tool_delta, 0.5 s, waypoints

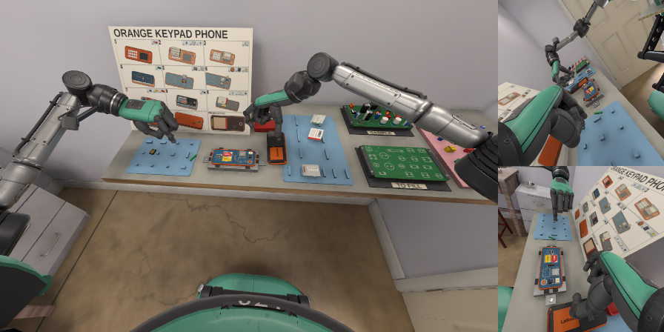R 29 365 394, -19 94 -28, -83 0 56, 31, tips 16 15 108, 16 79 109, 6 44 74, -10 40 66, -21 39 60. L -226 365 369, 39 92 -2, -92 39 7, 0, tips 21 -44 80, 17 -48 125, 6 -44 74, -10 -40 66, -22 -39 60. Base. Head 5 46. Camera 431, -1 80 60, 100 1 0

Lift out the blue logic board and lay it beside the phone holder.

R579533543520494442501t499500500i500500500m500500500r500500500l500500499 L500500500t500500500i500501500m500500500r500500500l500500501 B500500500
